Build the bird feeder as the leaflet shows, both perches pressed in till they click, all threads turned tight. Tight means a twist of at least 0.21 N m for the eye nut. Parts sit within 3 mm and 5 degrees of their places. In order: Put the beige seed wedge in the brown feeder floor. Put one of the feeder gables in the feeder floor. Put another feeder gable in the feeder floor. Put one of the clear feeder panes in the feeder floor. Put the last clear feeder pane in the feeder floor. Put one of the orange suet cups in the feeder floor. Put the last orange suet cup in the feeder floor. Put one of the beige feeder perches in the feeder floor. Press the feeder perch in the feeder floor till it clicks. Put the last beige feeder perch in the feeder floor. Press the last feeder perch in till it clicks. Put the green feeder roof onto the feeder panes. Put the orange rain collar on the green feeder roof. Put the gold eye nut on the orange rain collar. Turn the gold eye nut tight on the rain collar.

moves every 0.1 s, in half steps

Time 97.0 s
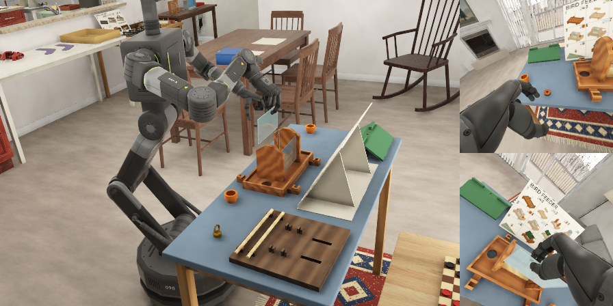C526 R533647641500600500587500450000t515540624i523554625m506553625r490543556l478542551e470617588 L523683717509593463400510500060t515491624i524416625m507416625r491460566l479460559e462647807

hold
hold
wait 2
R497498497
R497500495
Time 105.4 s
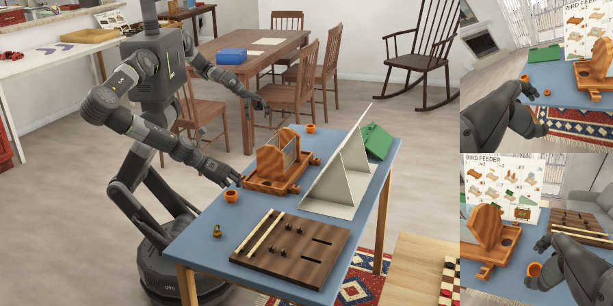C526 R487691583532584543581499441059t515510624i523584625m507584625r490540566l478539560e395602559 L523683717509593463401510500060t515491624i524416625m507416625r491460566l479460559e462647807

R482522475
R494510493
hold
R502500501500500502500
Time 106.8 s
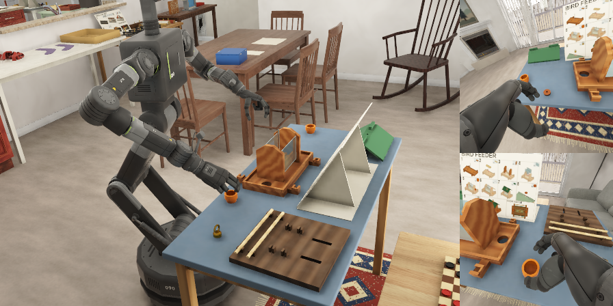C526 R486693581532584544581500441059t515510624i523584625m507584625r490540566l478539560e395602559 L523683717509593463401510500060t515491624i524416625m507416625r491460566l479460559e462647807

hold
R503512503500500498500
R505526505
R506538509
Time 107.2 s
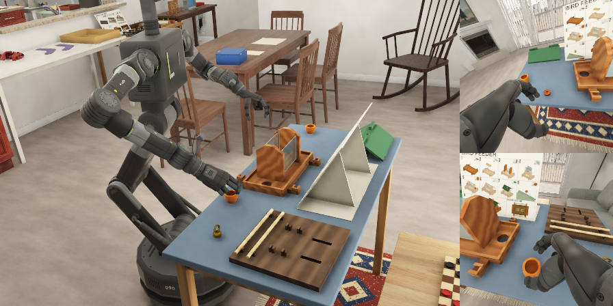C526 R487696582532584544581500441059t515510624i523584625m507584625r490540566l478539560e395604559 L523683717509593463401510500060t515491624i524416625m507416625r491460566l479460559e462647807

R508540508502500500500t500505500i500497500m500497500
R506536509t500507500i500495500m500495500
R506526507i500495500m500495500
R503512503t500504500i500495500m500495500
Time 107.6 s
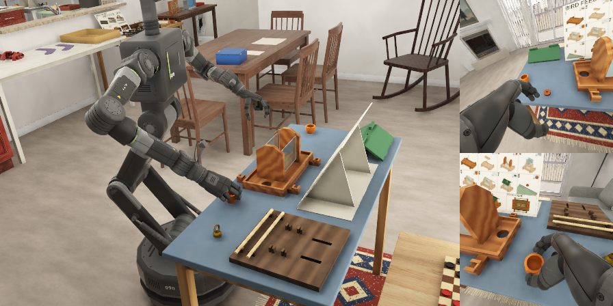C526 R488703583533583545581500441049t515516624i523579625m506580625r490540566l478539560e397610560 L523683717509593463401510500060t515491624i524416625m507416625r491460566l479460559e462647807

Rt500504500i500495500m500495500
Ri500495500m500495500
Rt500504500i500496500m500495500
Rt500499500i500499500m500501500
Rt500506499i500498500m500498499
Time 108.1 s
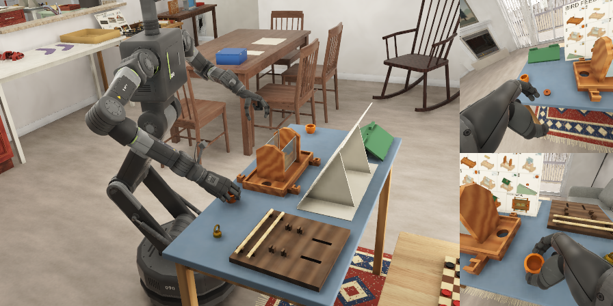C526 R488703583533583545581500441043t515517625i523575625m506576626r490540566l478539560e398611560 L523683717509593463401510500060t515491624i524416625m507416625r491460566l479460559e462647807

Rt501513497i500496499m500495498r500500497l501501498
Rt501519497i500493499m500491498
Rt501516497i499492499r500500497l501501497
R502490501t501516497i499491499m499490498r500500497
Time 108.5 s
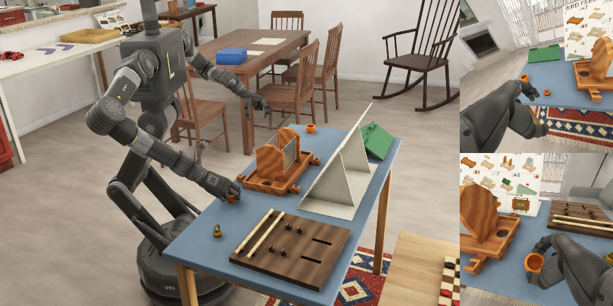C526 R488703583532583545581500441041t515520624i524575625m507576625r490540563l479540557e398611560 L523683717509593463401510500060t515491624i524416625m507416625r491460566l479460559e462647807

R505476503t501516497l501500498
R521464510498496500500r500500497l500500498
R549458524498490500500l500500498
R575456538500484500500r500501497l500500498
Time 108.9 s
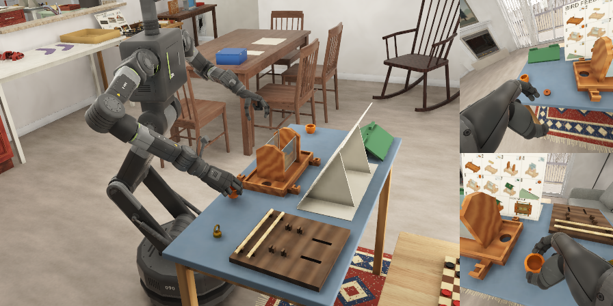C526 R491697585531584545582500443040t515519624i524574625m506575625r490540560l479540555e399609559 L523683717509593463401510500060t515491624i524416625m507416625r491460566l479460559e462647807

R588454545500478500500
R593460546500476500500r500501498l500501498e577500496
R598472549500476500500
R597490547500478500500
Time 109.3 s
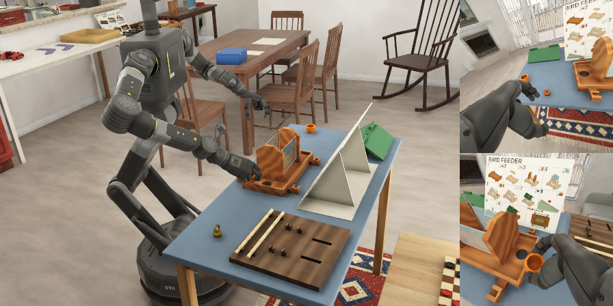C526 R509690594524583549590500456040t515519624i524574625m506575625r490541558l478541552e412609559 L523683717509593463401510500060t515491624i524416625m507416625r491460566l479460559e462647807

R589512547500480500500r500501499l500501499
R568526536498486500500
R537532520498492500500
R512526506r499501499l500500499
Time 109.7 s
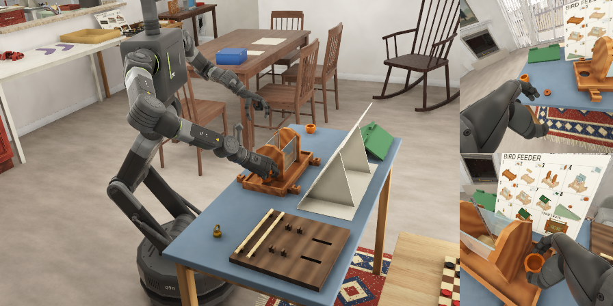C526 R522694601519584551594500466040t515519624i524574625m506575625r490542557l478542552e429612561 L523683717509593463400510500060t515491624i524416625m507416625r491460566l479460559e462647807

R500514500
hold
hold
hold
hold
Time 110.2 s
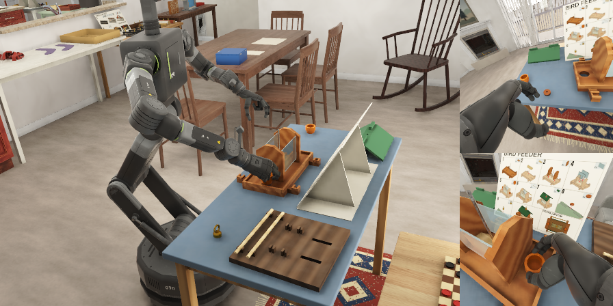C526 R522696601518584551594500466040t515519624i524574625m506575625r489542556l478542551e430613562 L523683717509593463401510500060t515491624i524416625m507416625r491460566l479460559e462647807

hold
R498500500
hold
R498498500
hold
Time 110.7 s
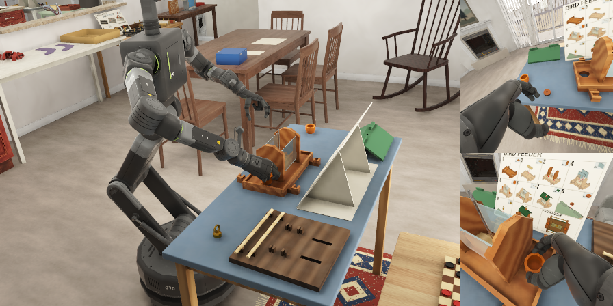C526 R522697601519584551594500466040t515519624i524574625m506575625r489542556l478542551e429614562 L523683717509593463401510500060t515491624i524416625m507416625r491460566l479460559e462647807

hold
hold
R499500502500500498500
hold
R497502503500500498500
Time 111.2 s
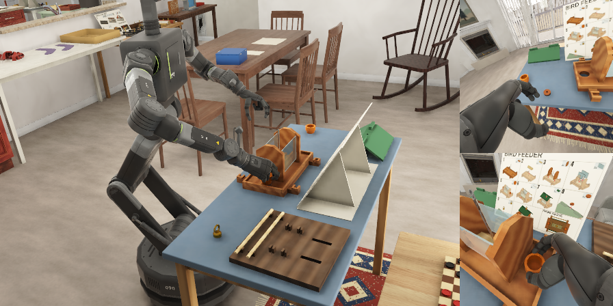C526 R522697601519584551594499466040t515519624i524574625m506575625r489542556l478542551e429614562 L523683717509593463401510500060t515491624i524416625m507416625r491460566l479460559e462647807

R498504500
R498510500
R502510500
R500510502
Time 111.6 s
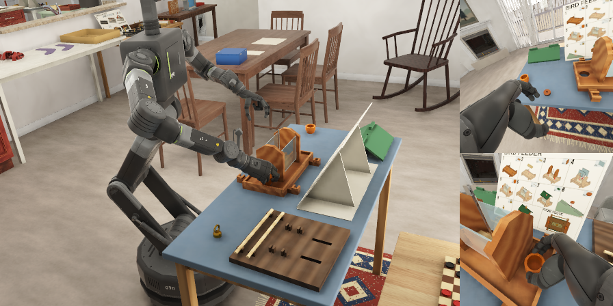C526 R522699601520584551594499466040t515519624i524574625m506575625r489542556l478542551e428616562 L523683717509593463401510500060t515491624i524416625m507416625r491460566l479460559e462647807

R500508502t500517497m501491498r500501500
R500508500
R500510500
R500510500
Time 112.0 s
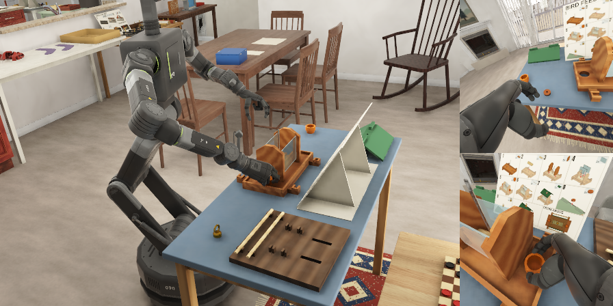C526 R522701601520584551594499466040t514519624i524574625m507575625r490543556l478542551e429618563 L523683717509593463401510500060t515491624i524416625m507416625r491460566l479460559e462647807

R500510500
R500508500
hold
hold
R500498502t501513498i499494499m499493498
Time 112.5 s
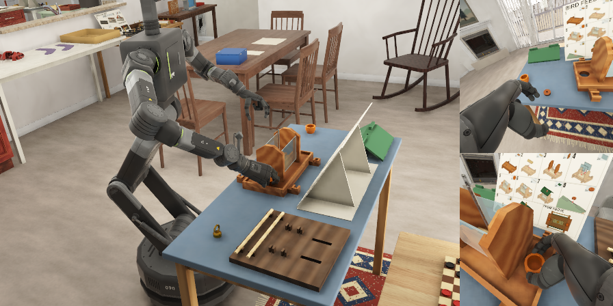C526 R522702601520584551594499466040t514519624i524574625m507575625r490543556l478542551e429619563 L523683717509593463401510500060t515491624i524416625m507416625r491460566l479460559e462647807

R500496502t500504500i500498500m500498500
Rt500499500i500501500m500501500
Rt500499500
R500498500t500499500i500502500m500502500
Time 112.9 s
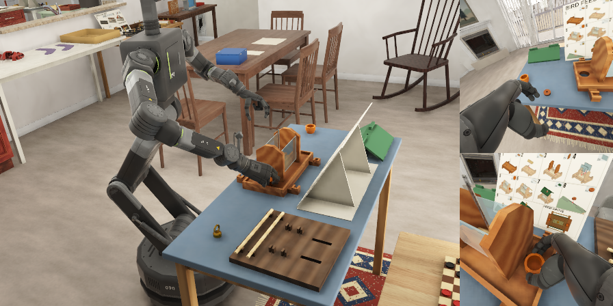C526 R522702601519584551594499466044t514517625i524575626m507577626r490543556l478542551e429619563 L523683717509593463401510500060t515491624i524416625m507416625r491460566l479460559e462647807

Rt500498500i500503500m500502500
Rt500494500i500506500m500505500r500499501l500499501
Rr500500503
Rt501497500r500498506l501498505
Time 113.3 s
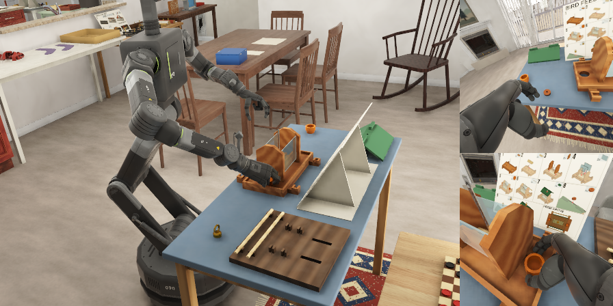C526 R522702601520584551594499466053t514513625i524580626m507581626r490542557l478541552e429619563 L523683717509593463401510500060t515491624i524416625m507416625r491460566l479460559e462647807

Rr500499504l501499504
R500492498m499500500r500497504 L509498502
R499482496r500498504l501499503 L528500506498500500500
R499468496 L556502510496498501500
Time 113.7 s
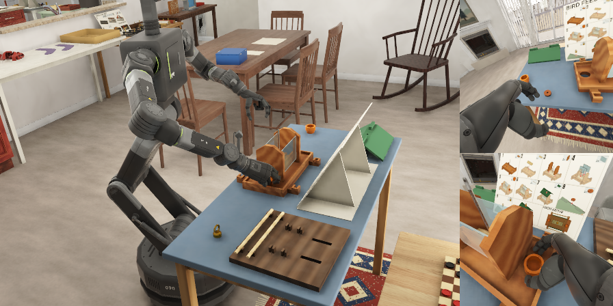C526 R522700601520584551594498466055t515512625i524581625m506582626r490540563l478539556e428617562 L525683717509592463401510500060t515491624i524416625m507416625r491460566l479460559e462646807

R498460499l501499503 L583506512493498504500
R500458502r500501501 L603510511491498504500
R501464506r500501501 L616512514489498505500
R501476506l500501501 L619514516487496505500
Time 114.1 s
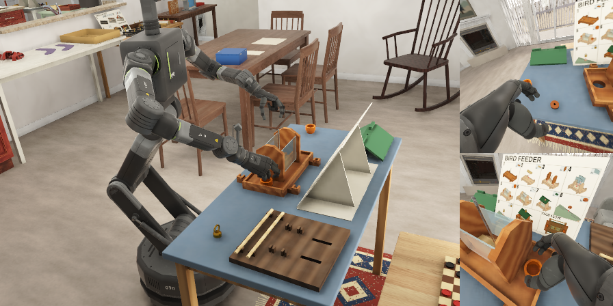C526 R522693601520584551594498466055t515512625i524581625m506582626r490540566l479538559e427612561 L543685719507591458400507498060t515491624i524416625m507416625r491460566l479460559e470646804

L618514520487496505500
L617514524487496505500
L613514527489496505500
L611514528488496503500e557488464
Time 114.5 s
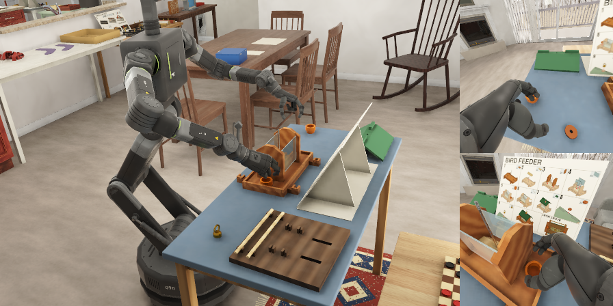C526 R522692601520584551594499466055t515512625i524581625m506582626r490540566l479539559e427611561 L566688723504587451400502496060t515491624i524416625m507416625r491460566l479460559e480645797

L609516528490496502500
L590518524492496502500
L559520515
L530516505498498500500
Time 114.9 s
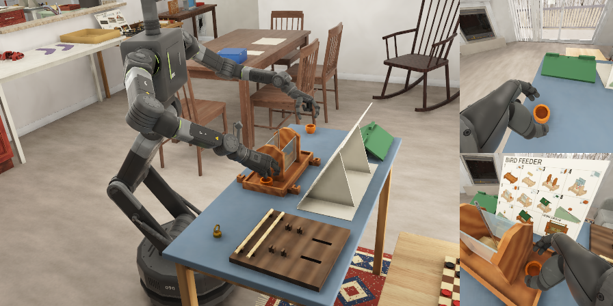C526 R522692601519584551594499466055t515512625i524581625m506582626r490540566l479539559e427611561 L584692727504584446400500493060t515491624i524416625m507416625r491460566l479460559e490644790

hold
L500502502500500500500
hold
hold
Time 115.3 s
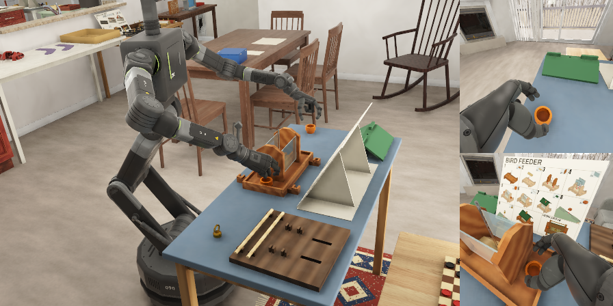C526 R522692601520584551594499466055t515512625i524581625m506582626r490540566l479539559e427611561 L586693727503584446400500493060t515491624i524416625m507416625r491460566l479460559e490644788

L499510494
L498524490
L497538486
L499540488t500497500i500503500m500503500
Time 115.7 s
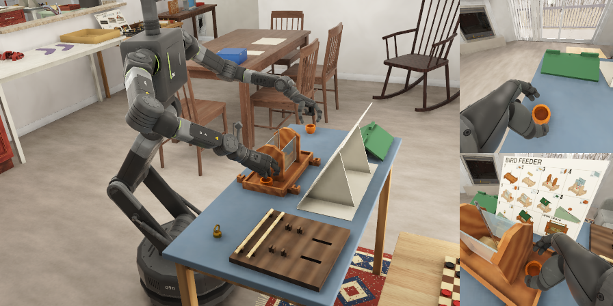C526 R522692601519584551594499466055t515512625i524581625m506582626r490540566l479539559e427611561 L586697725503584446400500493060t515491624i524416625m507416625r491460566l479460559e491645786

L500534490t500494500i500505500m500505500
L498524492i500505500
Lt500495500i500505500m500505500
L498504500t500496500i500505500m500505500
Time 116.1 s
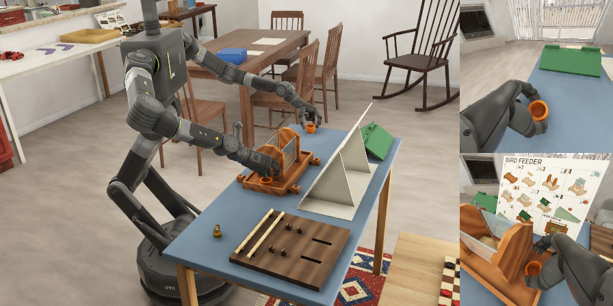C526 R522692601519584551594499466055t515512625i524581625m506582626r490540566l479539559e427611561 L586703723503584446400500493049t515485624i524421625m507421625r491460566l479460559e491647783

Lt500496500i500505500m500505500
Lt500496500i500505500m500505500
Lt500501500i500505500m500499500
Lt499500500i499500500m499500500
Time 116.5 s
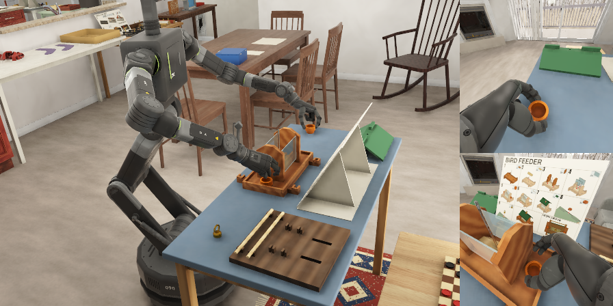C526 R522692601519584551594499466055t515512625i524581625m506582626r490540566l479539559e427611561 L586703723504584446400500493044t515484624i524427625m507424625r491460566l479460559e491648783

Lt500493499i499502499m500503499
Lt501485498i499505499m500507499r499500497l500500498
Lt501481497i499508499m500509498l501500497
Lt501483497r500500497
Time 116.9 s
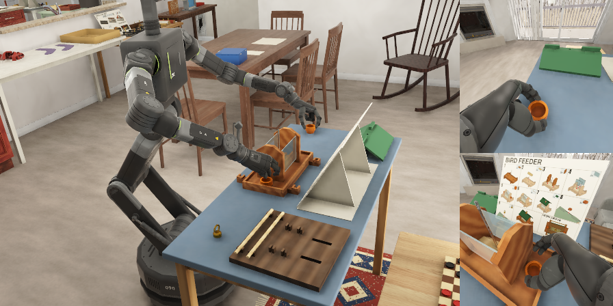C526 R522692601519584551594499466055t515512625i524581625m506582626r490540566l479539559e427611561 L586703723504584446400500493040t515482624i523427625m506425625r490460563l479460557e491648783

L498496500t501482497i499509499m500510498r500500497l501499498
Ll501500498
L498496500r500500497l500500498
Lr500500497l500500498
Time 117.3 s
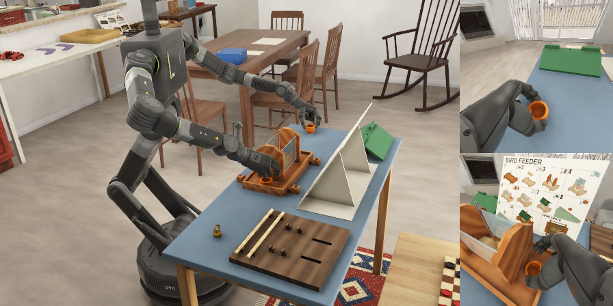C526 R522692601519584551594499466055t515512625i524581625m506582626r490540566l479539559e427611561 L586703723504584446400500493040t515482624i523427626m507426626r490460560l479460555e491648783

hold
Lm499509497r500499497l500499498
hold
L498490500
L495476497i500508498r500499499l500499498
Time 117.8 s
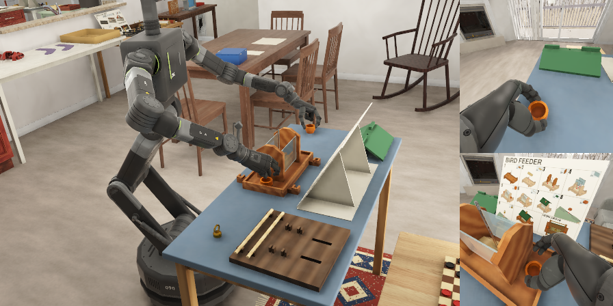C526 R522692601519584551594499466055t515512625i524581625m506582626r490540566l479539559e427611561 L586703723503584446400500493040t515482625i523427626m506426625r490459557l478459552e491647783

L487466480500504500500
L470468451500510500500
L458474426500514500500r499498499
L448478409500518500500
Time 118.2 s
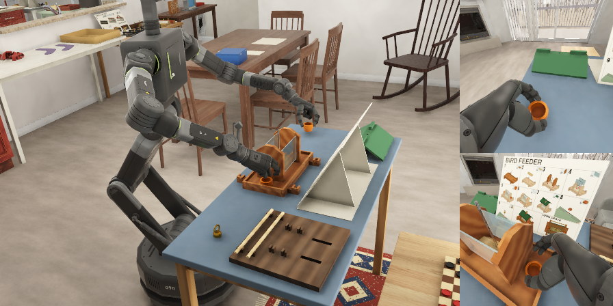C526 R522692601519584551594499466055t515512625i524581625m506582626r490540566l479539559e427611561 L581697715501584446400500499040t515482625i524428625m506426625r490458556l478458551e490648783

L449478405500520500500
L449478403500520500500e509508477
L451478405500520500500e512506473
L451478403498520500500e513508466
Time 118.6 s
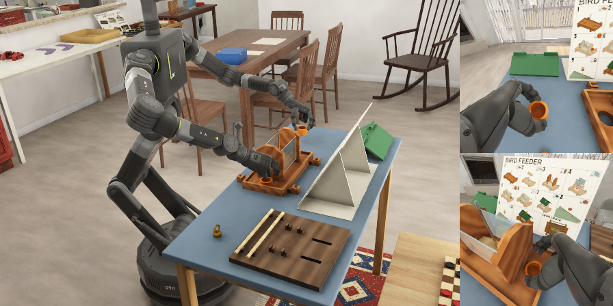C526 R522692601519584551594499466055t515512625i524581625m506582626r490540566l479539559e427612561 L571693696494584446401500512040t515482625i524428625m506426625r490457556l478458551e491650779

L450478401498520500500e513508458
L453478402500518500500
L456482399500518500500
L458490399500516500500
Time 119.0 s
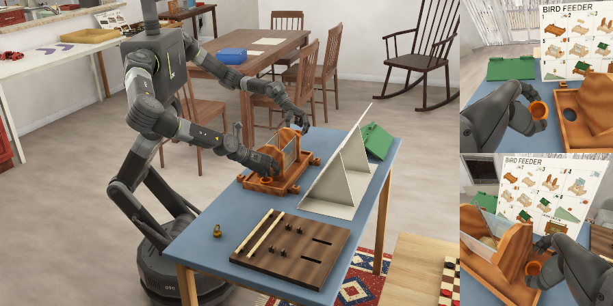C526 R522692601520584551594499466055t515512625i524581625m506582626r490540566l479539559e427611561 L562690677487584447403500524040t515482625i524428625m506426625r490457556l478458551e494651770

L462504400500514500500
L467516409500512498500
L474528432500510500500
L485532462
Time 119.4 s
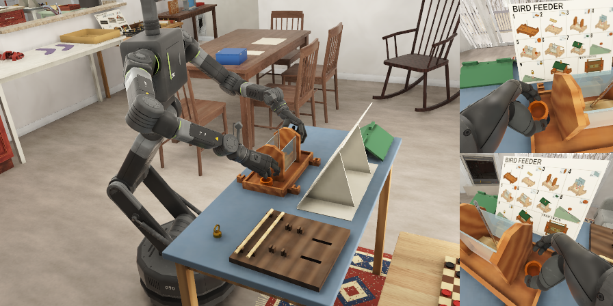C526 R522692601519584551594499466055t515512625i524581625m506582626r490540566l479539559e427611561 L555693659482584449406500533040t515482625i524428625m506426625r490457556l478458551e495654757

L493526487
L496514499498500499500
L499502502
hold
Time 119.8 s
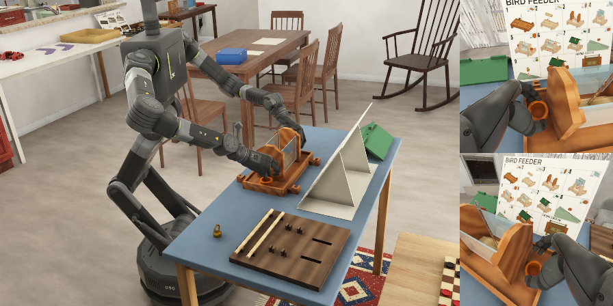C526 R522692601520584551594499466055t515512625i524581625m506582626r490540566l479539559e427611561 L554697657482584449406500533040t515482625i524428625m506426625r490457556l478458551e494655755

hold
hold
hold
L499498502502500500500
hold
